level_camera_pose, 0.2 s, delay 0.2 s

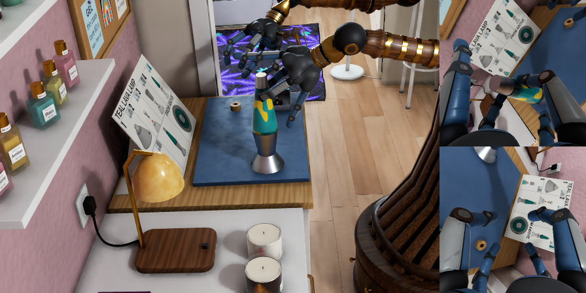R -1 790 1739, -59 64 -49, -81 -42 42, 94, tips 0 -57 178, 57 0 179, 0 57 179, -57 0 178. L 50 732 1458, -78 57 27, 33 0 94, 37, tips 0 26 178, 123 0 175, 0 -30 178, -123 0 175. Base. Camera 993, -5 53 85, 99 10 0
R500697685441564451419458542094t500500500i500500500m500500500r500500500 L512683614422557527533500594037t500500500i500500500m500500500r500500500 B500500500

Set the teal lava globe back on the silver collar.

Rt500499500 L513684614422557527533500594022t499480489i506500496m501530483r494500496
